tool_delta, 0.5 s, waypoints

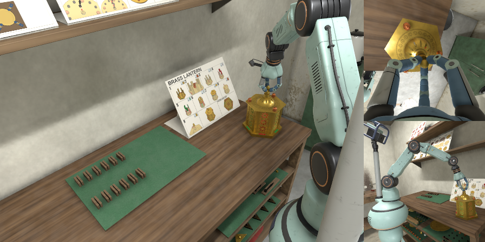R 372 559 1041, 8 96 27, 89 -19 41, 12, tips 0 -14 146, 12 7 146, -13 7 146. Base. Camera 1587, -3 57 82, 100 5 0

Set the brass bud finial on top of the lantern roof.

R498498507500500500488t498513493i483489490m521489486 B500500500
